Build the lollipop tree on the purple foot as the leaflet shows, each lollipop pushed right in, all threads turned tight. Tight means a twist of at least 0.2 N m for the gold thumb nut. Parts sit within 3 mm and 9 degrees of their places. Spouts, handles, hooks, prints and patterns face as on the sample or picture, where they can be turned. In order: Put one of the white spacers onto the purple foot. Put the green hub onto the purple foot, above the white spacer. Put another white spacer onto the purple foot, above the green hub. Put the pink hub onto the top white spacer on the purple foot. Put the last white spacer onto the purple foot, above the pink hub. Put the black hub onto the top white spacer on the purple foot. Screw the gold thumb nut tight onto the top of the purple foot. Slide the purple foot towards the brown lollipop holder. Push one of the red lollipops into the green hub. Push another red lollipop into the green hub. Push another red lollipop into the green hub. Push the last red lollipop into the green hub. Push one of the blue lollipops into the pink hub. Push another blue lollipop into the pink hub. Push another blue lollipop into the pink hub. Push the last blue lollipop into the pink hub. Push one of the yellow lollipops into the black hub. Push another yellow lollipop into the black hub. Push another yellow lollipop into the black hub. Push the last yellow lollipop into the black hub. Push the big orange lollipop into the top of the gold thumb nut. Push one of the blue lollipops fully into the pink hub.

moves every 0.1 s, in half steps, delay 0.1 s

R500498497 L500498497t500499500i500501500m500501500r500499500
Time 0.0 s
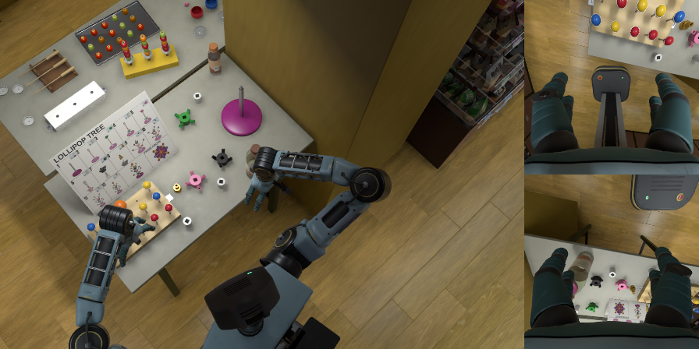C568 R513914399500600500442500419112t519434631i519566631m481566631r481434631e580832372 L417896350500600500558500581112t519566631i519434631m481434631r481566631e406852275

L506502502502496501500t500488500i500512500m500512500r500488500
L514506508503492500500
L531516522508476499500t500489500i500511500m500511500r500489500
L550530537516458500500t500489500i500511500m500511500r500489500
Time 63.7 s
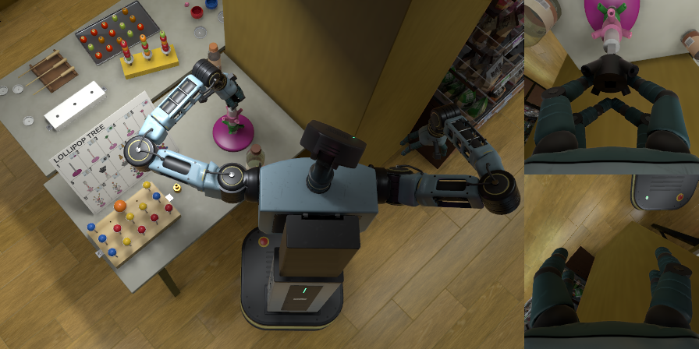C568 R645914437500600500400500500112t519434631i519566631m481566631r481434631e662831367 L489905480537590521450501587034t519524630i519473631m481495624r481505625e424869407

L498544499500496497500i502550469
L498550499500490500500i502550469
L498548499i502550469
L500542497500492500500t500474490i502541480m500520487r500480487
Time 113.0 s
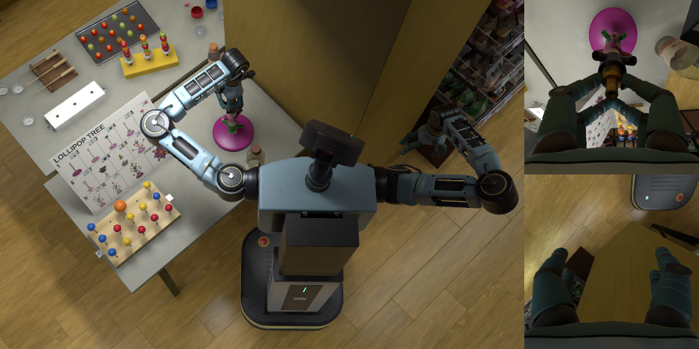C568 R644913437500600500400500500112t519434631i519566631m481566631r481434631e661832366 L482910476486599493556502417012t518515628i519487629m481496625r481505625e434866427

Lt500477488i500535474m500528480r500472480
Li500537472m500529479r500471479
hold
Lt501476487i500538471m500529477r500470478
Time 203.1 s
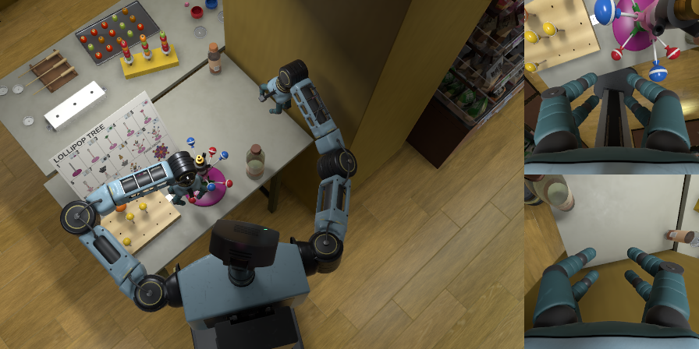C568 R519907475474596511444476579040t518472631i519528631m481527631r481472631e566877403 L450913393502600497590500544037t518527631i519473631m481474631r481526631e386860351

L325540487451450449500
L327548487448450449500
L333562486447454454500
L343576484448460459500
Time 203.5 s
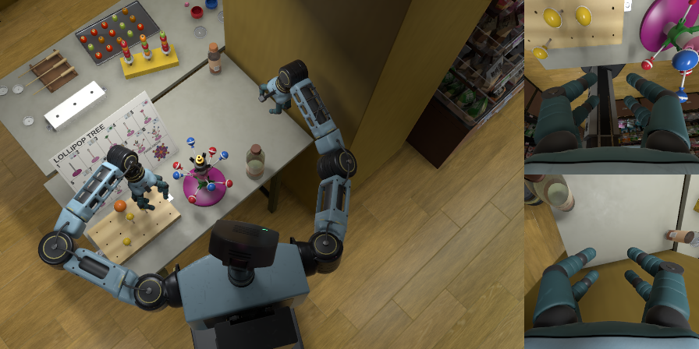C568 R519906475474596511444476579040t518472631i519528631m481527631r481472631e566877403 L424918391534591477573490568037t518527631i519473631m481474631r481526631e375867333

L372590479456468468500
L406596477464478477500
L448584479475486486500
L480564484483492492500
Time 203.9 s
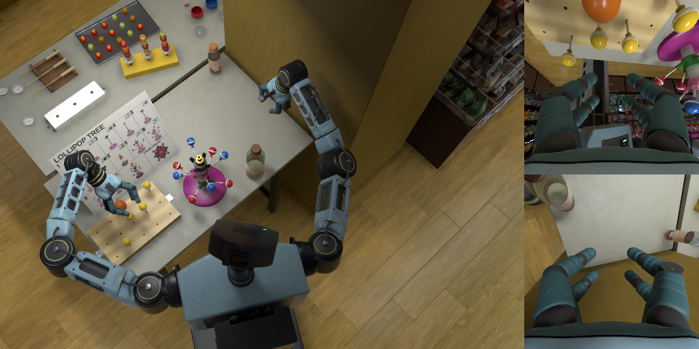C568 R518906475475596511443476579040t518472631i519528631m481527631r481472631e566877403 L402931389557574465557496582037t518527631i519473631m481474631r481526631e375875333

L497538490
hold
hold
hold
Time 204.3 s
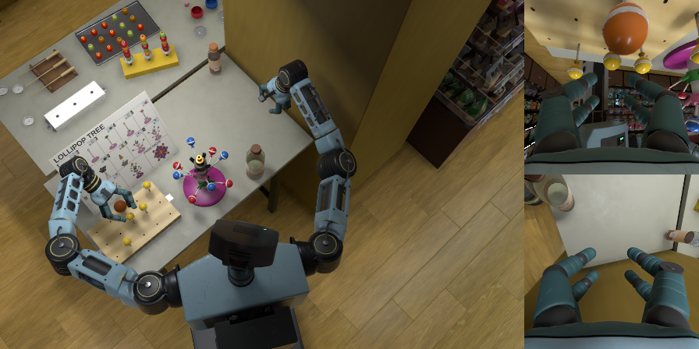C568 R519906475475596511444476579040t518472631i519528631m481527631r481472631e566877403 L399939387561569461554500584037t518527631i519473631m481474631r481526631e376878335

L501500498
hold
L502502497
L507514495
L512528491
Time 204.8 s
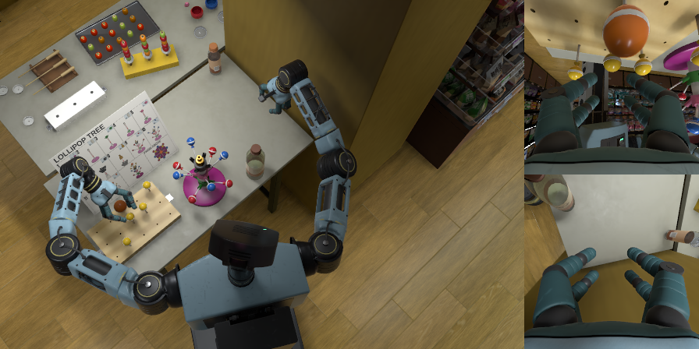C568 R519906475475596511444476579040t518472631i519528631m481527631r481472631e566877403 L399939387561569461554500584037t518527631i519473631m481474631r481526631e376879335

L516540490
L519544489t500493500i500506500m500507500r500494500
L515534491t500487500i500512500m500512500r500488500
Lt500493500i500506500m500506500r500494500
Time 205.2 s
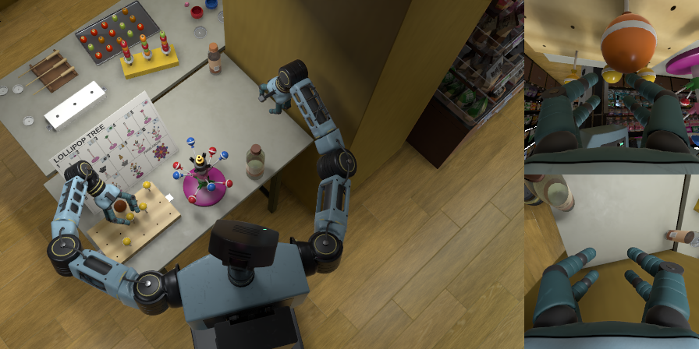C568 R519906475475596511444476579040t518472631i519528631m481527631r481472631e566877403 L402945386561569461554500584031t518523631i519476631m481477631r481524631e376880335

Lt500491497i500514496m500515495r500485495
Lt500481491i500530485m500529485r500471485
Lt500471483i500543471m500540472r500460472
L501498498i500542472m500530478r500470478
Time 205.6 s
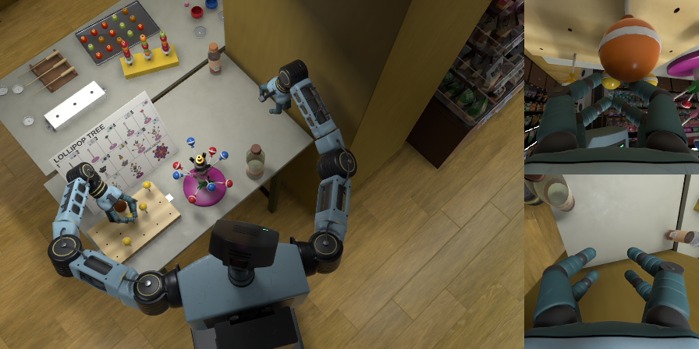C568 R519906475475596511444476579040t518472631i519528631m481527631r481472631e566877403 L402947385561569461554500584019t518517630i519481631m481495626r481506626e376881335

L501488498t500472485i500543472m500527480r500472480
L501468498i500543471m500528480e497482495
L504434501500496503500i500544470m500528479r500472479
L512400507498492506500
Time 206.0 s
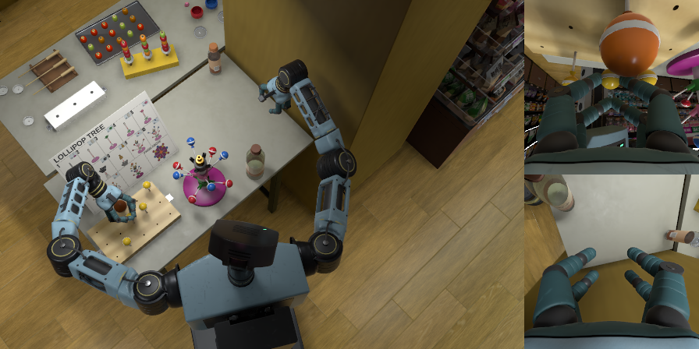C568 R518907475475596511443476579040t518472631i519528631m481527631r481472631e566877403 L402944385561569461554500584018t518516630i519481630m481495626r481505626e376881334

L532372525495480516500
L556358546490468525500
L576356565487456536500t500471484i500545468m500530477r500470477
L592362580485444542500
